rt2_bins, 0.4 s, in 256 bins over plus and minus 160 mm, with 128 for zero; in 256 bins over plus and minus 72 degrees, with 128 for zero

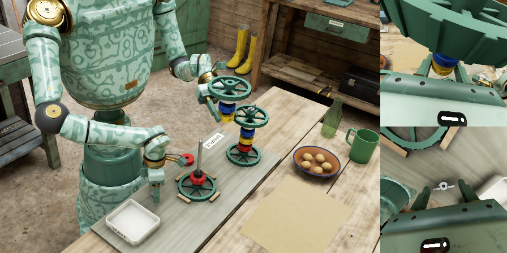R 448 -186 40, 0 -1 -100, 78 -63 0, 70. L 553 25 282, 84 -39 -38, -43 -90 0, 51. Base. Camera 1066 -804 939, -50 64 -59, 76 64 5

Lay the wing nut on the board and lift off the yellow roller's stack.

0 136 143 153 140 118 126 93 132 141 129 128 128 129 160 128 128 128
